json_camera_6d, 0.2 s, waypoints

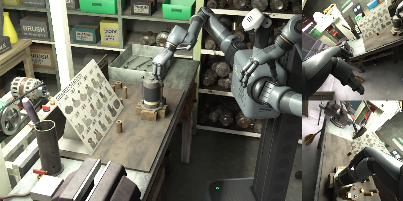R 52 -111 1859, -3 88 47, -76 29 -58, 5, tips 15 36 123, 24 56 124, 6 59 125, -13 42 57. L 373 -73 1335, 1 87 49, 100 -5 7, 96, tips 17 13 122, 29 -106 123, 6 -107 125, -18 -107 121. Base. Camera 1848, -1 -87 -49
{"right": {"position": [0.052, -0.111, 1.859], "rotation": [0.646, 0.379, -0.662, -0.762, 0.287, -0.580], "gripper": 0.005, "thumb": [0.015, 0.036, 0.123], "index": [0.024, 0.056, 0.124], "middle": [0.006, 0.059, 0.125], "ring": [-0.013, 0.042, 0.057]}, "left": {"position": [0.373, -0.073, 1.335], "rotation": [-0.084, -0.486, 0.870, 0.996, -0.051, 0.067], "gripper": 0.096, "thumb": [0.017, 0.013, 0.122], "index": [0.029, -0.106, 0.123], "middle": [0.006, -0.107, 0.125], "ring": [-0.018, -0.107, 0.121]}, "base": [0.000, 0.000, 0.000]}

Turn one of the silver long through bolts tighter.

{"right": {"position": [0.051, -0.111, 1.857], "rotation": [0.347, 0.464, -0.815, -0.937, 0.137, -0.320], "gripper": 0.000, "thumb": [0.021, 0.059, 0.113], "index": [0.023, 0.048, 0.120], "middle": [0.006, 0.044, 0.118], "ring": [-0.013, 0.042, 0.057]}, "left": {"position": [0.374, -0.073, 1.335], "rotation": [-0.084, -0.486, 0.870, 0.996, -0.050, 0.068], "gripper": 0.096, "thumb": [0.017, 0.013, 0.122], "index": [0.029, -0.106, 0.123], "middle": [0.006, -0.107, 0.125], "ring": [-0.018, -0.107, 0.121]}, "base": [0.000, 0.000, 0.000]}
